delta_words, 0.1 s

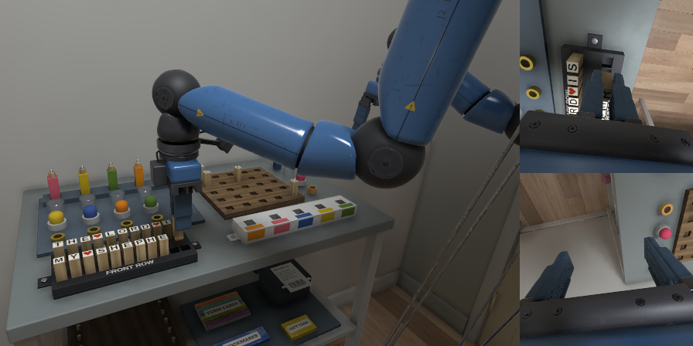R 310 227 906, -13 98 12, -87 -6 -50, 94. L -121 325 551, 0 100 0, 44 0 -90, 14. Base. Camera 1255, 2 38 93, 100 -6 0

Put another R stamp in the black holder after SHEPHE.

R right 0 L left 2 down 13 near 2 ccw 3 close 14 B500500500
